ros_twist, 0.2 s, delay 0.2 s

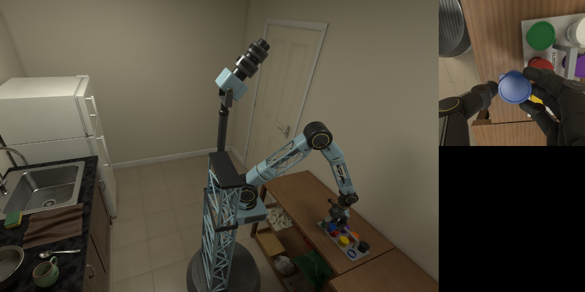R 617 -202 135, 0 0 -100, 100 -3 0, 52, tips 0 -34 175, 30 26 177, 0 41 178, -30 25 177. Base. Camera -406 -870 1261, 25 81 -53, 96 -25 7

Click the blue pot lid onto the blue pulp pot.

twist: {linear: {x: 0.112, y: -0.186, z: 0.008}, angular: {x: -0.01, y: -0.02, z: -0.97}}
gripper: {position: 0.037}
thumb: {thumb_x: 0.000, thumb_y: 0.000, thumb_z: 0.000}
index: {index_x: 0.000, index_y: 0.000, index_z: 0.000}
middle: {middle_x: 0.000, middle_y: 0.000, middle_z: 0.000}
ring: {ring_x: 0.000, ring_y: 0.000, ring_z: 0.000}
cmd_vel: {linear: {x: 0.000, y: 0.000}, angular: {z: 0.00}}
